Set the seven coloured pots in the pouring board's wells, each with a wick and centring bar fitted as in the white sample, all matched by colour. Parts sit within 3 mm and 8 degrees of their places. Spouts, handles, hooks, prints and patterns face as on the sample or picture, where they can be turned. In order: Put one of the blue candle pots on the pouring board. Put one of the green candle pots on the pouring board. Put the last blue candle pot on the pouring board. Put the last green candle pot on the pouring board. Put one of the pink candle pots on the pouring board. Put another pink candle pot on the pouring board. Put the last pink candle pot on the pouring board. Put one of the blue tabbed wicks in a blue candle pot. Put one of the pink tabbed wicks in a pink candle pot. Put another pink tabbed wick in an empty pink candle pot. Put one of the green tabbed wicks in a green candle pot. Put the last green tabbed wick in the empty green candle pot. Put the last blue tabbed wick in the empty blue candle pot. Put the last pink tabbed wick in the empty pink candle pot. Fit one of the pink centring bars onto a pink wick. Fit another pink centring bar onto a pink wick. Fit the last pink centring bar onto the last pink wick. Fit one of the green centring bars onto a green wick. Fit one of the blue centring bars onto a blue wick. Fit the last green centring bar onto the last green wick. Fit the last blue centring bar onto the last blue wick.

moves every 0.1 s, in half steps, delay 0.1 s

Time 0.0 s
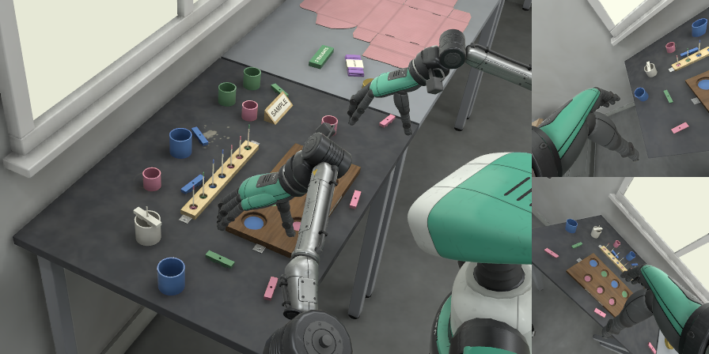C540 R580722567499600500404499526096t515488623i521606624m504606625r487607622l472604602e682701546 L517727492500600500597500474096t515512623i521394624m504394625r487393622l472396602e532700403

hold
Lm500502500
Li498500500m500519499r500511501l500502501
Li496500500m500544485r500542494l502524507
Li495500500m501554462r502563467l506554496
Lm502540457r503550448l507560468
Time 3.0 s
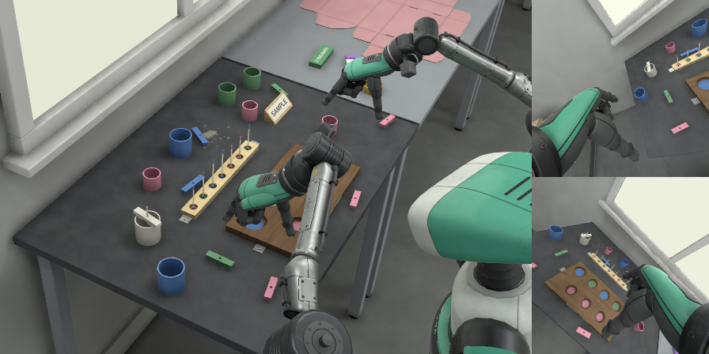C540 R562723583491600499403491525072t515488623i515606624m506544574r490540566l479539560e665714567 L517727492500600500597500474072t515512623i515394624m506456574r490460566l479461560e532700403

R412524545498502504500e412550555
R405530538e403550549
R400536529498502501500e396550538
R396540520497502499500e391548530
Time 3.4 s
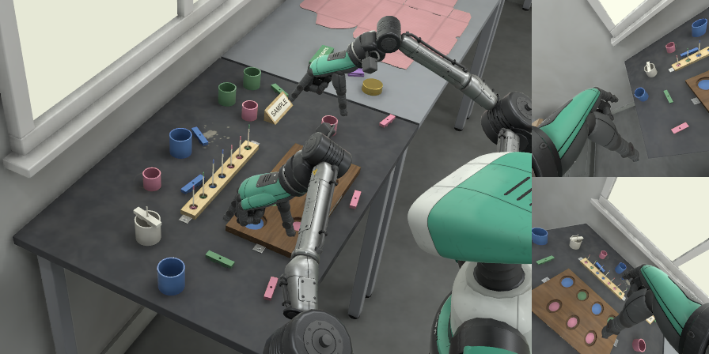C540 R543729591490599497404491526072t515488623i515606624m506544574r490540566l479539560e645724576 L517727492500600500597500474072t515512623i515394624m506456574r490460566l479461560e532700403

R394546509499502498500e389542520
R394544497501502497500e394534509
R399544487501502494500
R406542480503500493500
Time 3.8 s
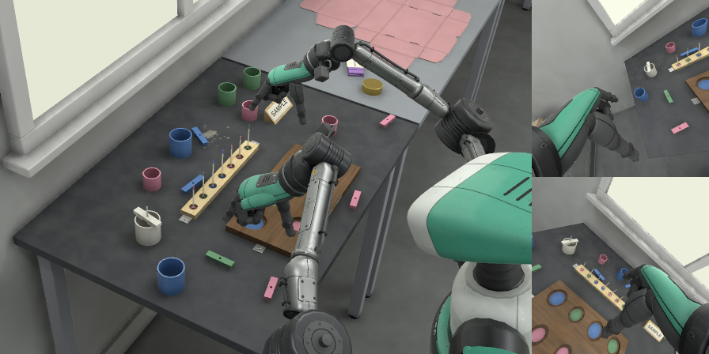C540 R522739591493600496404495527072t515488623i515606624m506544574r490540566l479539560e623732578 L517727492500600500597500474072t515512623i515394624m506456574r490460566l479461560e532700403

R413538473504500495500
R426534470504500495500
R437526469504500495500e433518481
R449522473504500495500
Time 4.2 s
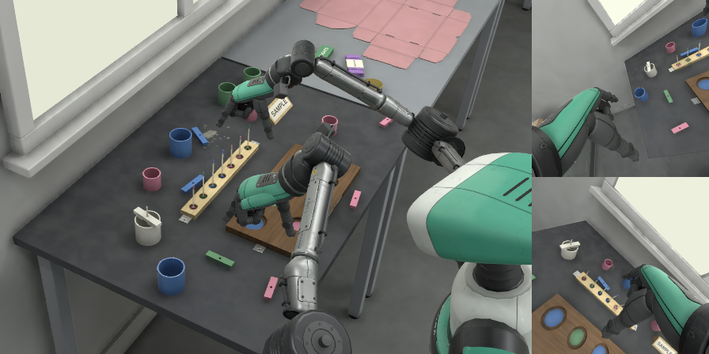C540 R506746585498600498403498526072t515488623i515606624m506544574r490540566l479539560e606736575 L517727492500600500597500474072t515512623i515394624m506456574r490460566l479461560e532700403

R461518477502500496500
R476512485
R487504492502500499500
hold
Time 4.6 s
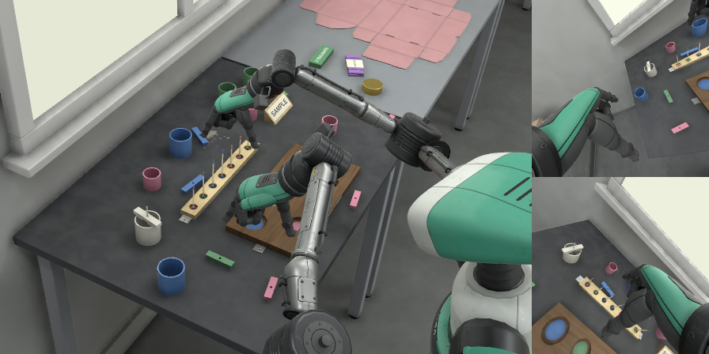C540 R500749581500600500403500526072t515488623i515606624m506544574r490540566l479539560e600737573 L517727492500600500597500474072t515512623i515394624m506456574r490460566l479461560e532700403

hold
hold
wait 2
B501496499
B504488496
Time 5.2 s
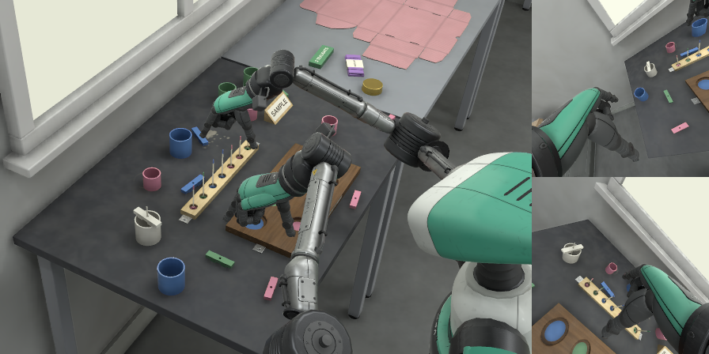C540 R500749582500600500403500526072t515488623i515606624m506544574r490540566l479539560e600737573 L517727492500600500597500474072t515512623i515394624m506456574r490460566l479461560e532700403

R501500502 B508478492
B512467488
B515457484
B518449482
